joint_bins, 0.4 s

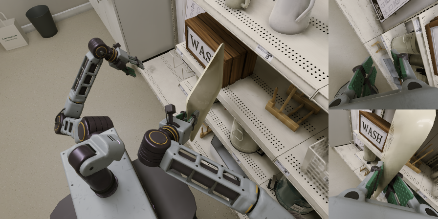R joints 98 18 -61 138 -123 102 75, 351 95 916, 74 44 -51, 54 -84 7, 12. L joints -36 42 78 129 -97 99 -108, 325 594 745, 59 -5 -81, 79 -18 59, 50. Torso joints 146. Camera 125 -305 1596, 19 56 -80, 88 -46 -11

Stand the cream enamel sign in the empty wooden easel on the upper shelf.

177 133 101 115 155 140 184 0 128 127 128 128 128 128 127 114 129
